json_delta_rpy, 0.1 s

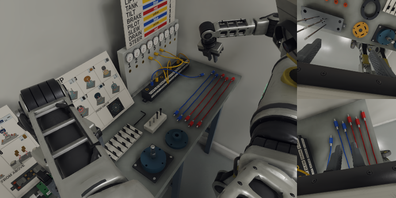R 389 -444 167, -11 -46 -88, -99 14 5, 22. L 386 406 318, 0 0 -100, 0 -100 0, 110. Base. Camera 117 502 735, 45 -60 -67, -82 -57 -4

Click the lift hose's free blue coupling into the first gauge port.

{"right": {"position": {"x": -4.5, "y": -13.0, "z": -19.0}, "rotation": {"roll": -2.3, "pitch": -0.3, "yaw": -3.6}}}
